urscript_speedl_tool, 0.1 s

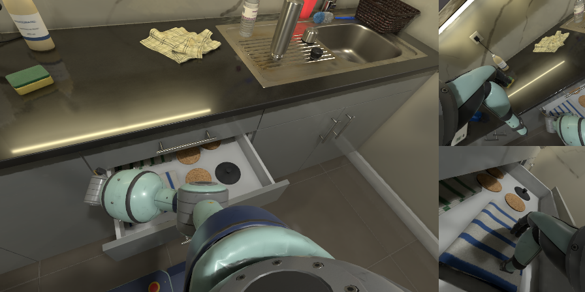R -161 752 309, 0 100 -1, 92 1 39, 69, tips 15 5 124, 21 89 126, 4 89 125, -12 89 121. L -256 144 262, 0 100 0, 39 0 -92, 96, tips 15 12 123, 21 -106 124, 4 -106 125, -13 -107 122. Camera 1342, 9 79 61, 99 -11 0

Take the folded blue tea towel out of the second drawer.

speedl(in_tool([0.001, 0.000, 0.013, 0.00, 0.00, 0.00]), a=5) # right
rq_move(88) # right
set_thumb([0.000, 0.000, 0.000]) # right
set_index([0.000, 0.000, 0.000]) # right
set_middle([0.000, 0.000, 0.000]) # right
set_ring([0.000, 0.000, 0.000]) # right
speedl(in_tool([0.000, 0.000, 0.000, 0.00, 0.00, 0.00]), a=5) # left
rq_move(0) # left
set_thumb([0.000, 0.000, 0.000]) # left
set_index([0.000, 0.000, 0.000]) # left
set_middle([0.000, 0.000, 0.000]) # left
set_ring([0.000, 0.000, 0.000]) # left
